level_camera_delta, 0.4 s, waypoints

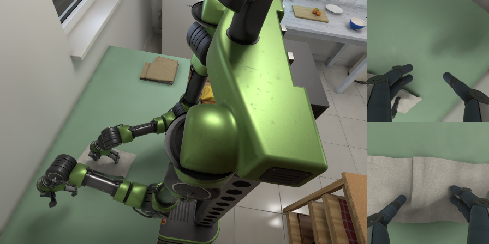R -294 1032 468, 1 100 0, 100 -1 -5, 87, tips 0 -52 145, 12 52 147, -12 51 147. L -408 942 269, 0 100 0, -97 0 -26, 60, tips 0 39 145, 12 -38 146, -12 -37 147. Base. Camera 1190, 8 82 57, 100 -9 0

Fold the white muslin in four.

R501503501501492501499t500499500i500499500m500501500 L507503508500503500506t500503500i500497500m500496500
